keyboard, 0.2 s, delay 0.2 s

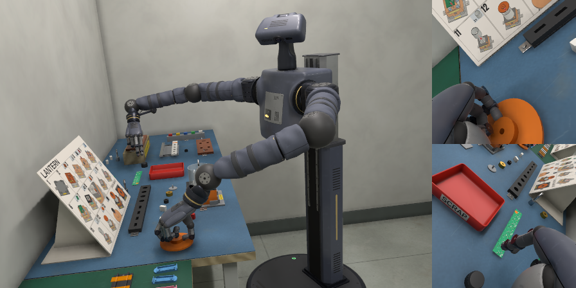R -403 471 1750, 0 100 0, 17 0 -99, 96, tips 15 -10 124, 23 99 126, 6 103 125, -10 40 66, -22 39 59. L -162 547 985, -2 100 0, 100 2 8, 19, tips 16 -23 106, 17 -69 107, 6 -44 71, -10 -40 63, -21 -39 57. Base. Camera 555, -2 26 97, 100 9 0

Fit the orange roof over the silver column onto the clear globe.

L> r10 w1 x15 middle 0 0 -3 ring 0 0 -3 little 0 0 -1
